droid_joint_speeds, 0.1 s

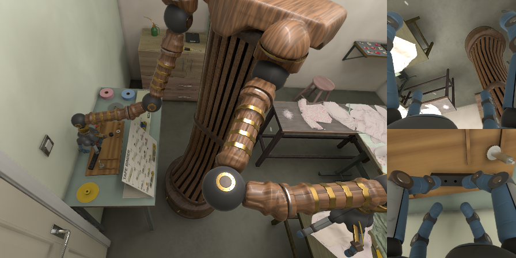R joints -11 20 50 68 -15 -81 -32, 600 -460 98, 0 -1 -100, 100 -4 0, 58, tips 0 -39 179, 38 0 179, 0 39 179, -39 0 179. L joints 15 83 87 126 -86 -97 20, 218 691 601, 0 0 -100, 94 -34 0, 195, tips 0 110 179, 110 0 179, 0 -110 179, -110 0 179. Torso joints 757. Base. Camera 734 451 1339, -48 -38 -79, -71 70 10

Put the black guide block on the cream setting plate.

[0.20, 0.10, -0.01, -0.43, -0.05, 0.33, -0.01, 0.70, 0.000, 0.000, 0.000, 0.000, 0.000, 0.000, 0.000, 0.000, 0.000, 0.000, 0.000, 0.000, 0.00, 0.00, 0.00, 0.00, 0.00, 0.00, 0.00, 0.00, 0.000, 0.000, 0.000, 0.000, 0.000, 0.000, 0.000, 0.000, 0.000, 0.000, 0.000, 0.000, 0.000, 0.000, 0.000, 0.00]
